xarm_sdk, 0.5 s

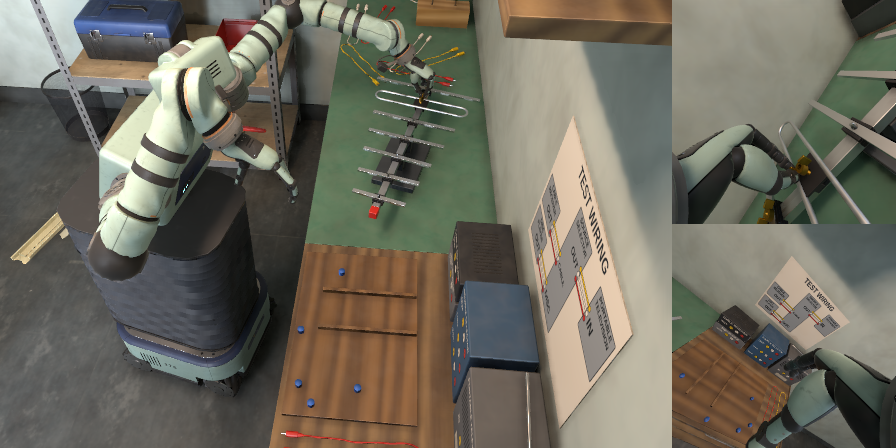R 484 -265 454, 0 0 -100, 100 0 0, 81, tips 13 -10 103, 18 89 104, 3 90 105. L 621 513 129, 12 4 -99, -99 3 -12, 0, tips 13 -33 104, 14 -44 105, 6 -37 53. Base. Camera 805 -862 1134, -21 62 -76, 95 31 -1
right.set_servo_cartesian([484.1, -264.8, 453.5, -179.8, -0.1, 89.9])
right.set_gripper_position(850)
right.move_thumb(12.6, -10.4, 103.3)
right.move_index(17.8, 89.0, 104.3)
right.move_middle(3.4, 89.6, 105.3)
left.set_servo_cartesian([620.8, 512.5, 129.2, -172.9, 2.4, -91.6])
left.set_gripper_position(0)
left.move_thumb(13.1, -33.1, 104.0)
left.move_index(13.8, -43.8, 105.1)
left.move_middle(5.7, -37.4, 52.7)
base.move(0.0, 0.0, 0.0)

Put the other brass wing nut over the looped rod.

right.set_servo_cartesian([483.7, -264.8, 453.8, -179.8, -0.1, 89.9])
right.move_thumb(12.6, -10.3, 103.3)
left.set_servo_cartesian([619.4, 512.1, 127.6, -172.8, 2.4, -91.6])
left.move_thumb(15.8, -42.5, 100.9)
left.move_index(15.3, -33.2, 100.5)
left.move_middle(5.7, -37.4, 52.6)
base.move(0.0, 0.1, 0.0)
